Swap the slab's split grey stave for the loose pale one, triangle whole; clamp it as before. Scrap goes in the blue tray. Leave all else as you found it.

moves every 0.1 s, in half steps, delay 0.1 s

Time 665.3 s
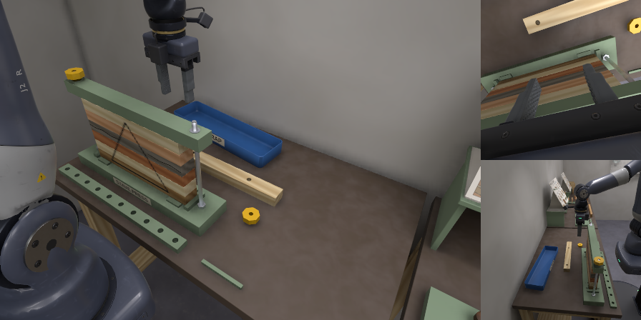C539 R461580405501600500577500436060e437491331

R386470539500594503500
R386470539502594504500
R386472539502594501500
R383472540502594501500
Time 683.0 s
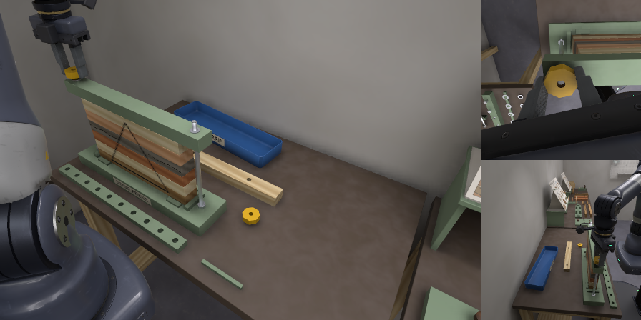C539 R400579425499600500599501488038e421496347

R501498496501388498500
R501498496501388498500
R502498497501388498500
R502498497501388498500
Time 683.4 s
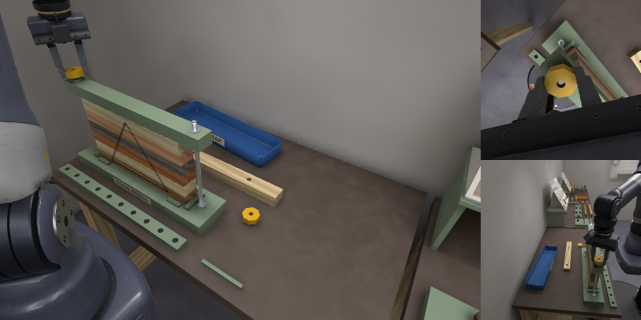C539 R400579425499600499581501558038e421496347

R502498497502388497500
R502498497502390497500
R502498497501388498500
R502498497501386498500
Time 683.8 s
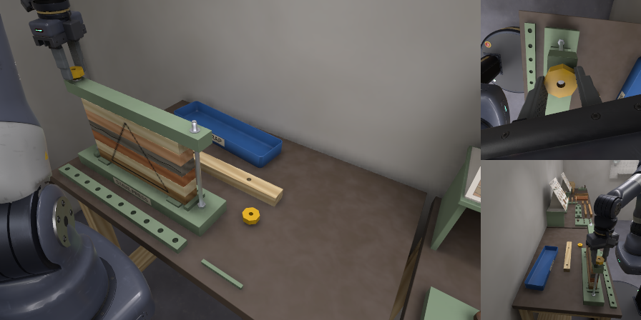C539 R400579425500600499500501600038e421496347

R502498497501388498500
R502498497501388498500
R502498497501388498500
R502498497501390498500
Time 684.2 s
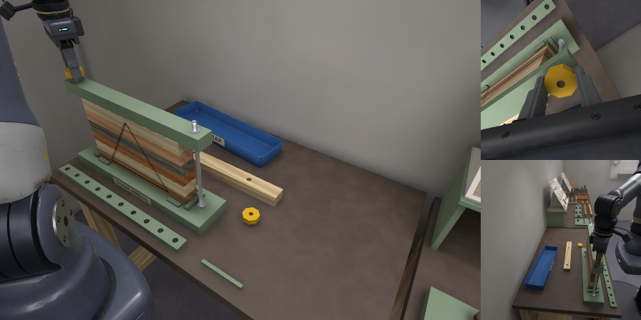C539 R400578425500600499432500573038e421496347

R502498497501390498500
R501498498501412498500
R501498498500456500500
hold
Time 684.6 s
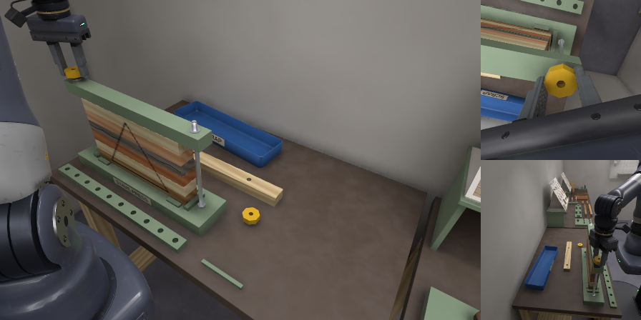C539 R400578425500600499400500502038e421496347

hold
R501500498502500501510
hold
hold
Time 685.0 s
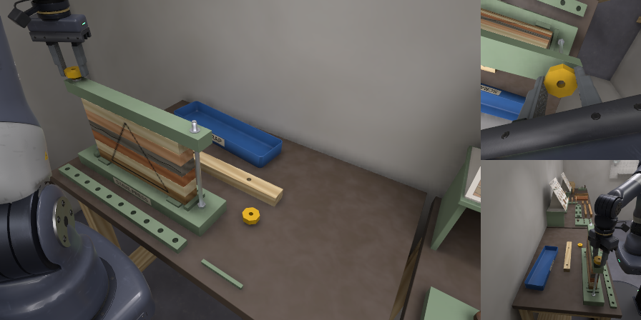C539 R400579425500600500400500501044e421496347

R501498498
R501498498500508500500
R501498498500550500500
R501498498500594500500
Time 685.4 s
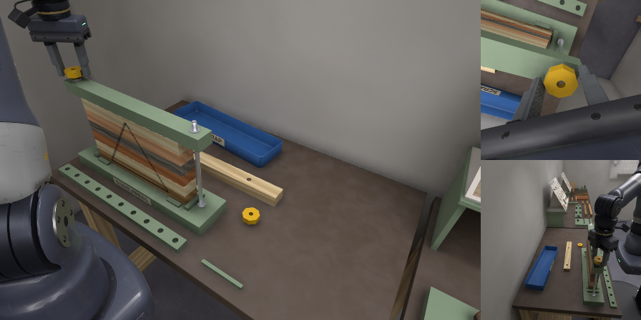C539 R400578425500600500400500508048e421496347

R501498498500612500500
R502500497500618500500
R502500497502620501500
R501498498502618501500
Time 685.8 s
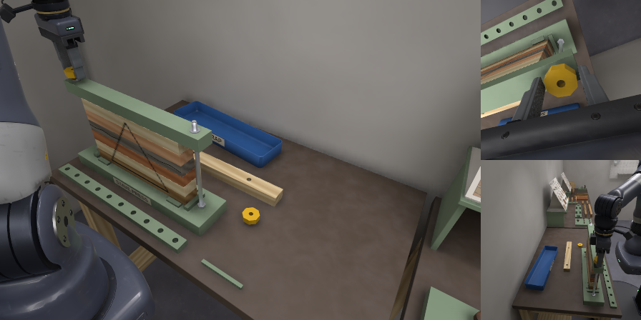C539 R400579425500600500431500573048e421496347

R501498498500616500500
R501498498500618500500
R501498498502618501500
R501498498502618501500
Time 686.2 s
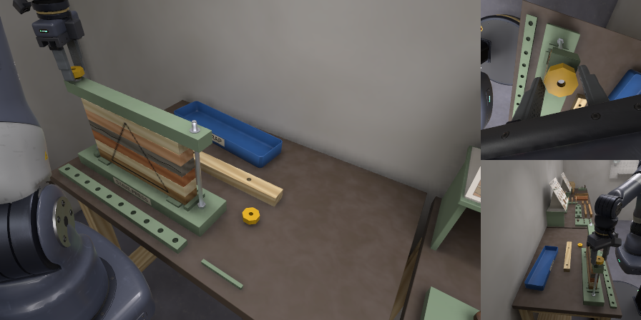C539 R400578425500600500513500599048e421496347

R501500498499618502500
R501500498499618502500
R501498498502618501500
R501498498502616501500
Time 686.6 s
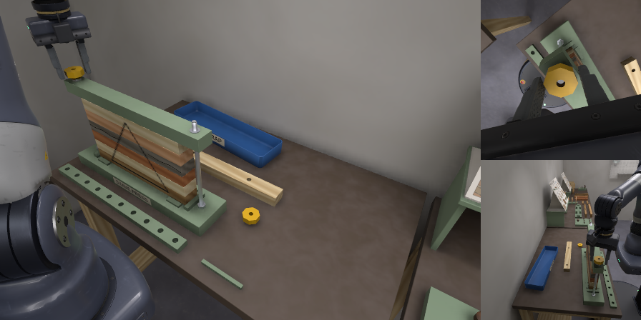C539 R400579425500600500586500551048e421496347

R500498497500618500500
R501500498500618500500
R501500498502620501500
R502498497502618501500
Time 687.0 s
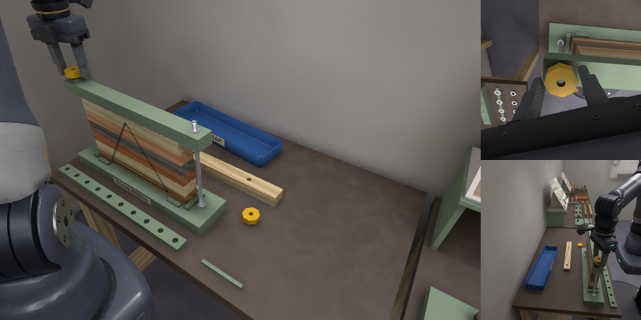C539 R400579425500600500590500456048e421496347

R502498497502616501500
R501498498502620501500
R501498498500620503500
R501498498500618503500
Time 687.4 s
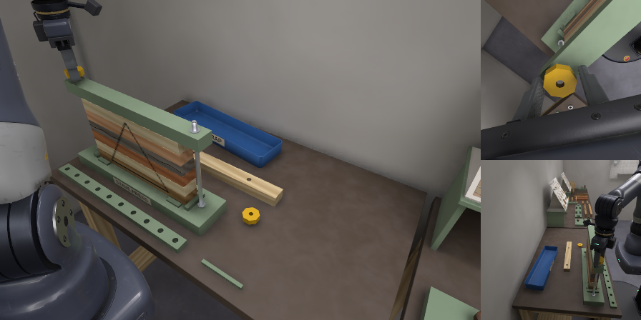C539 R400578425500600500533500406048e421496346

R501500498500618500500
R501500498500612500500
R501498498500586500500
R501498498502554501460
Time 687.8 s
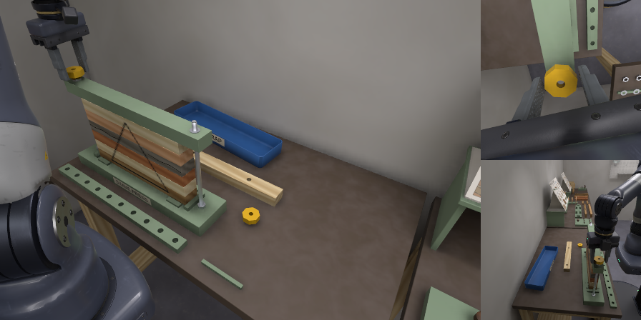C539 R400579425500600500449500414048e421496347

R500500497502528501460
R501498496500508500460
R501498498500500500461
R501498498500492500500
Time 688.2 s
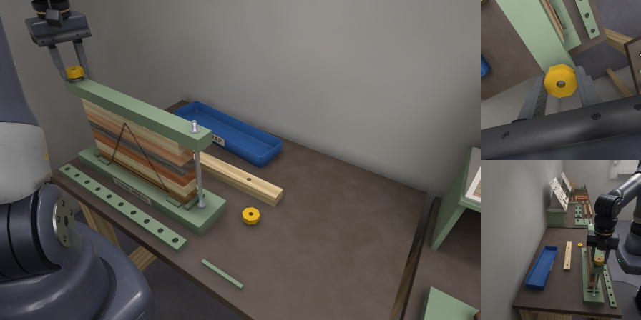C539 R400579425500600500428500430038e421496346

R501498498500452500500
R501498498500410500500
R501498498498392499500
R501498498500388497500
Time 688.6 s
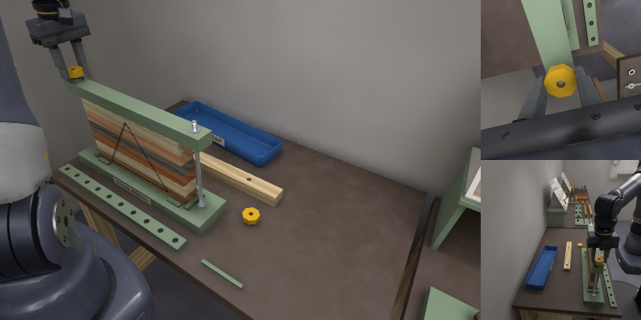C539 R400579425500600500466500406038e421496347

R501498496500386497500
R501498496500388497500
R501498496500388497500
R502498497500388497500
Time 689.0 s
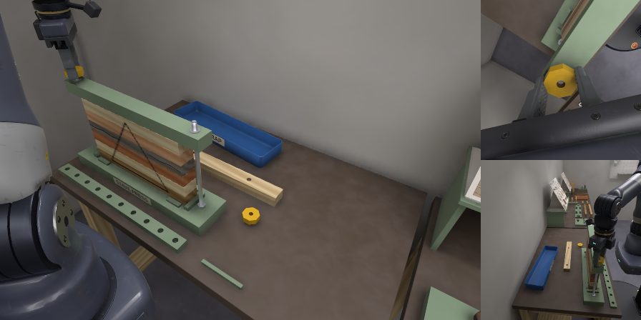C539 R400578425499600500538500408038e421496347

R502498497501388498500
R501498496501388498500
R501498496502386497500
R501498496502388497500
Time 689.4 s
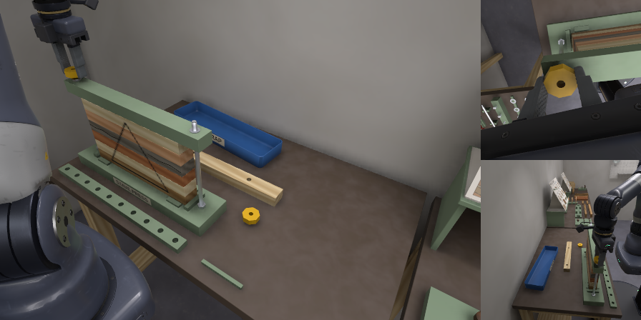C539 R400578425499600499594501467038e421496347

R502498497501388498500
R502498497501388498500
R502498497501388498500
R502498497501388498500
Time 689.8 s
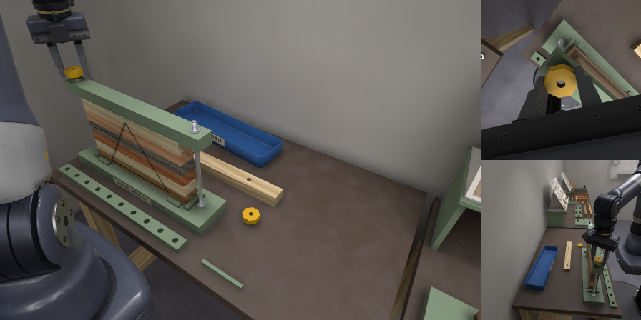C539 R400578425499600499587501549038e421496347

R502498497502388497500
R502498497501388498500
R502498497503386500500
R502498497503388500500
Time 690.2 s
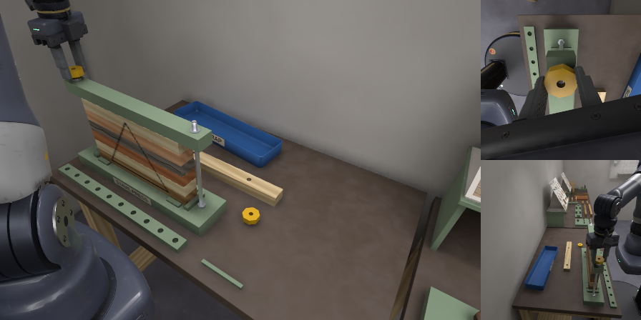C539 R400578425499600499511501599038e421496347

R502498497503388500500
R502498497501388498500
R502498497501386498500
R502498497503388500500
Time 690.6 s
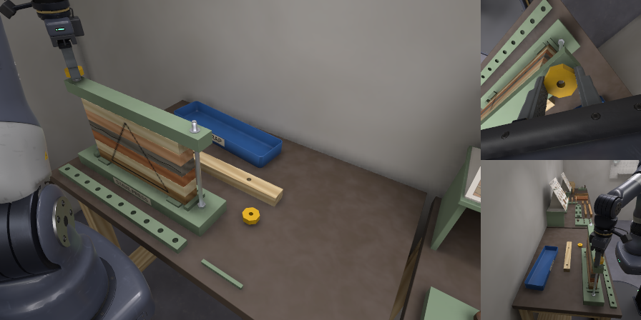C539 R400578425500600499432501573038e421496347

R502498497501390498500
R502498497501396498500
R502498497500434500500
R501498498500476500500
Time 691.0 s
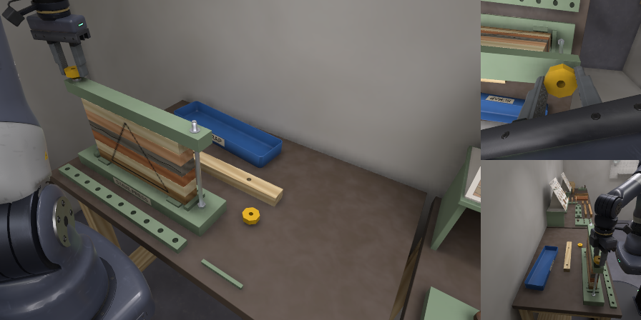C539 R400578425500600500400500506038e421496347

hold
hold
R501498498500500500510
hold
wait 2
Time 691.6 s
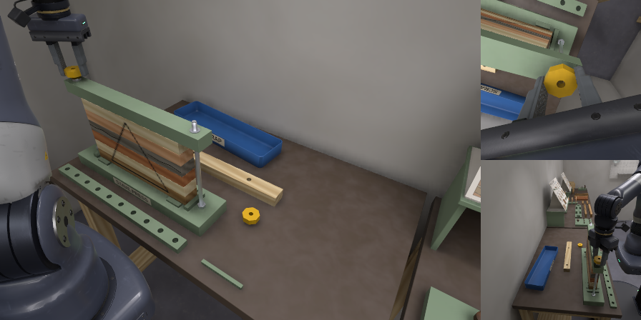C539 R400578425500600499400500501038e421496347

hold
hold
R502500497502508501500
R502500497502550501500
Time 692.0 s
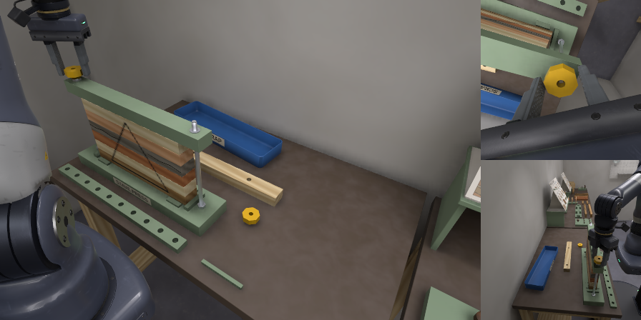C539 R400578425500600500400500502048e421496347

R501498498500594500500
R501498498500614500500
R501498498500618500500
R501498498500616500500
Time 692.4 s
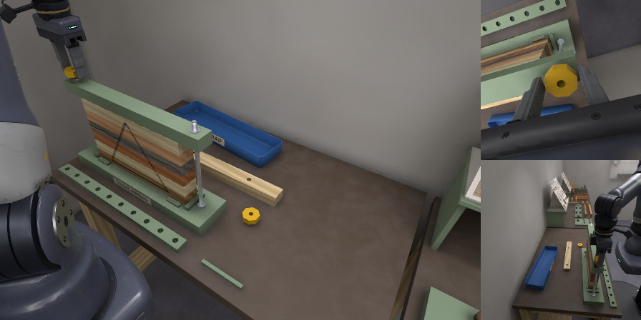C539 R400578425500600500424500565048e421496347

R501500498500616500500
R500500497502616501500
R501498498502620501500
R501498498500620500500
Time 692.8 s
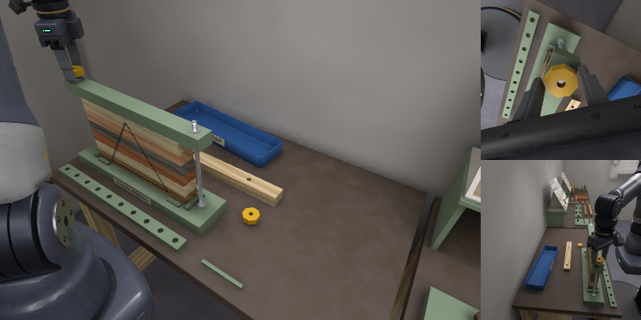C539 R400578425500600500502500600048e421496346

R501500498500618500500
R501498498502618501500
R502498497502618501500
R502498497500618503500
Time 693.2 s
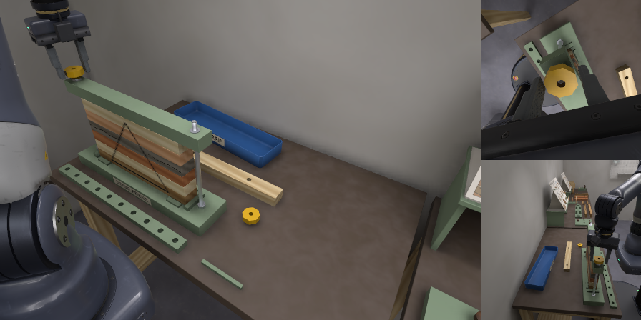C539 R400578425500600500585500553048e421496346

R501500498500620503500
R501498498500620500500
R501498498500616500500
R501498498502610501500
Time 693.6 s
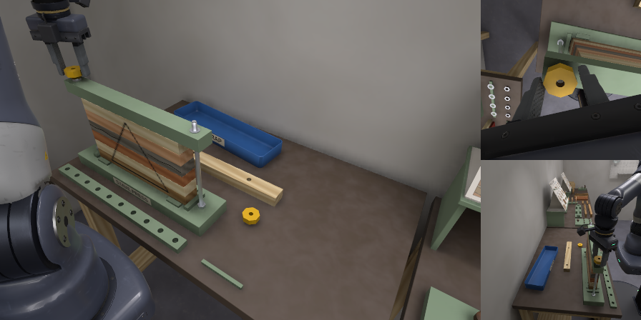C539 R400578425500600500597500476048e421496347

R501500498502594501460
R501500498500556500460
R501498498500520500460
R502498497500502500490
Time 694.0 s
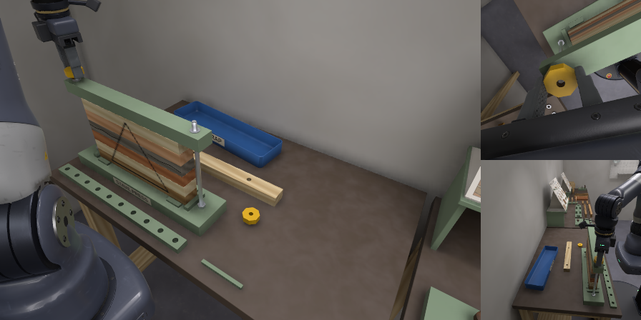C539 R400578425500600500570500429038e421496347

R502498497500492500490
R502498497500450500490
R502498497500406500500
R502498497498384499500
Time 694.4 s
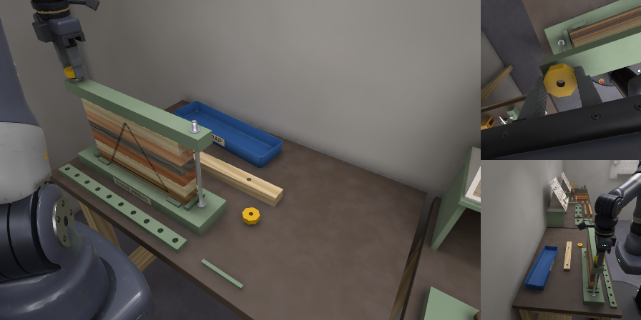C539 R400578425500600500586500448038e421496346

R502498497498382499500
R502498497500382500500
R502498497501384498500
R502498497500384497500
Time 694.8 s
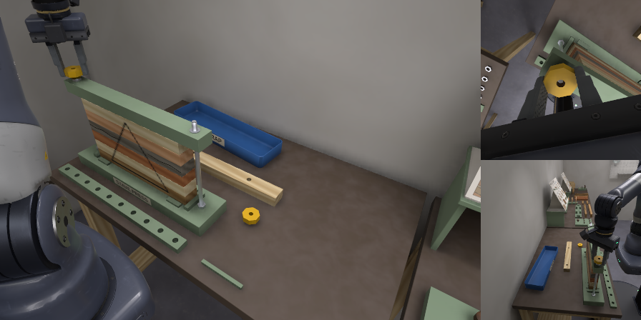C539 R400578425499600500594501533038e421496346

R501498498500380497500
R501498498500382497500
R501498498500382497500
R502498497501382498500
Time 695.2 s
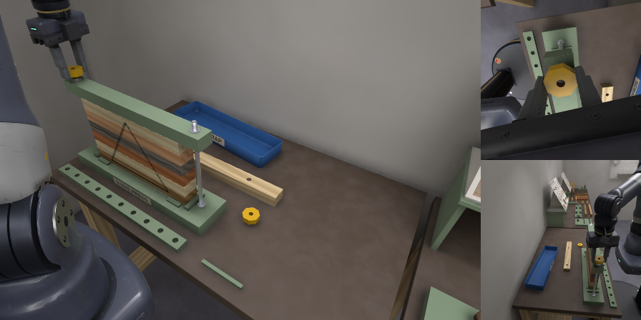C539 R400578425499600500533500594038e421496347

R502498497501384498500
R502498497501382498500
R501498496501382498500
R501498496501380498500
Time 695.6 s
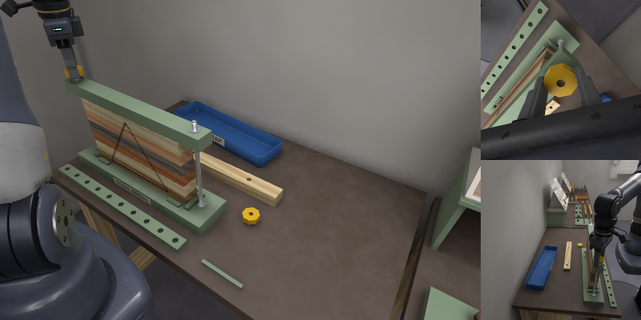C539 R400578425499600500438500579038e421496346

R502498497501392498500
R501496498498432499500
R502494497500476500500
R501494496500496500500
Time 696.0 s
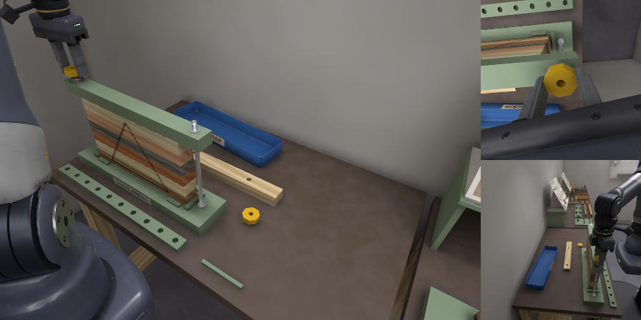C539 R400578425500600500407500537038e421496346

hold
hold
R501486498
R501474498
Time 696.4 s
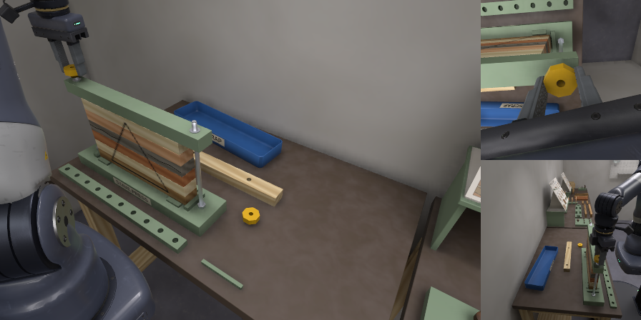C539 R400577425500600500407500537038e421496346

R501468498
R504470498500502500500
R511474506500512500500
R524486515500522500500
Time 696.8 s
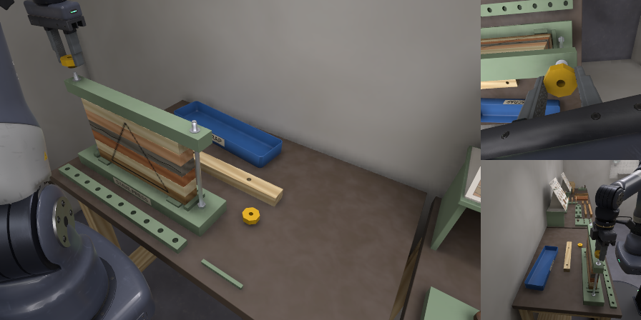C539 R401571425500600500408500539038e421495345

R543520530500528500500
R560554540500530500500
R568572546500532500500
R568576546503532500500
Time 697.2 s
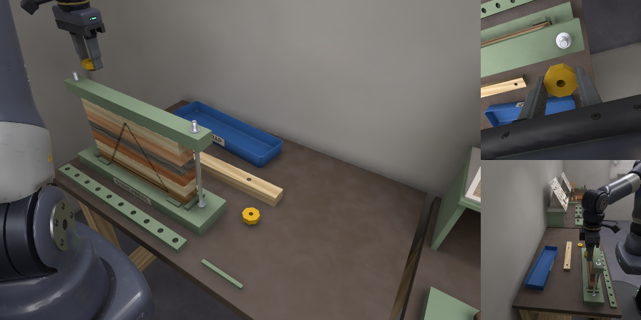C539 R412579434500600499420500560038e424499354

R563584542503534500500
R555590536500536500500
R541598528500536500500
R530604520503534500500
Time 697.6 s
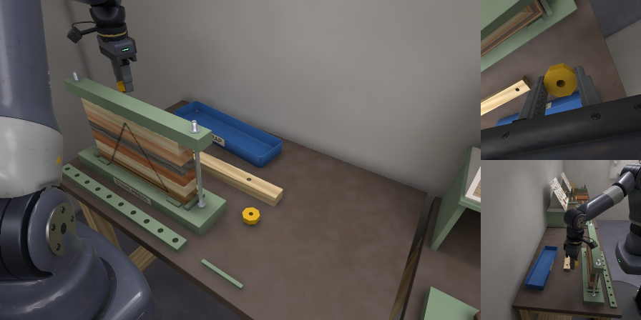C539 R424599442500600499438501579038e428507366

R520610510503534500500
R510608503501534498500
R503606500500534500500
R500602497502530501500
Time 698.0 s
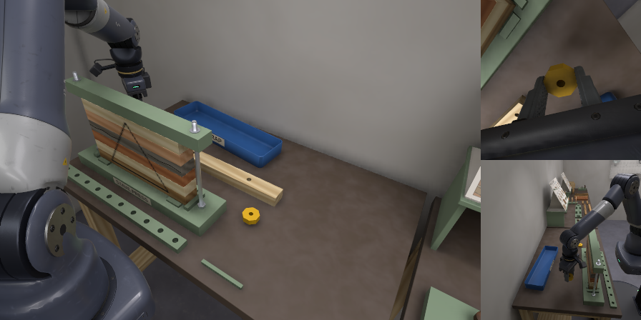C539 R427621444500600499458501591038e429513374

R500582497502522501500
R500558497500512500500
R501528498
hold
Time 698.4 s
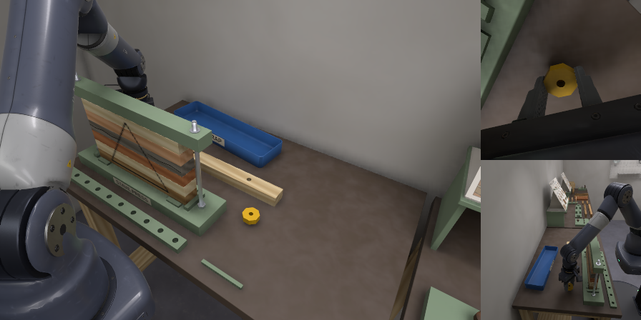C539 R427637444500600499471501596038e428522381

R500498497
R500498497
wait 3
R500496497
hold
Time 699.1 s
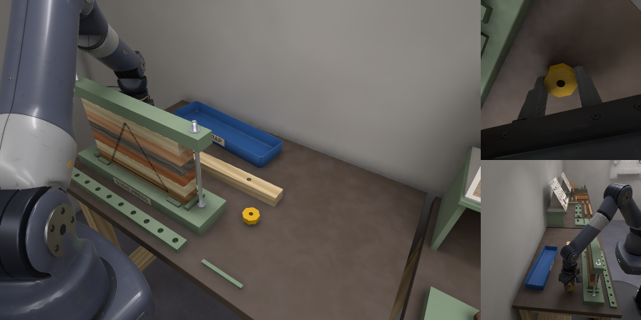C539 R427638444500600499471501596038e428522382

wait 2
R501500498
R501504498
R501508498
R501510498
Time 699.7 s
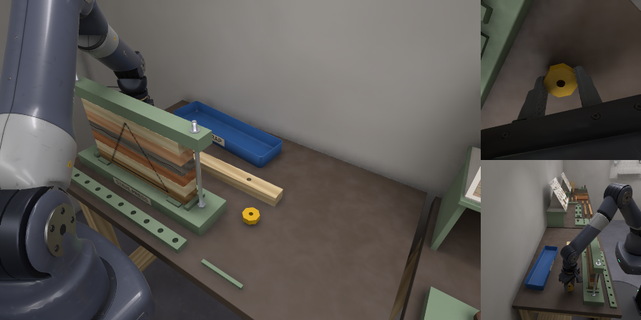C539 R427638444500600499471501596038e428522382

R500510497
R500508497
R500508497
R501508498
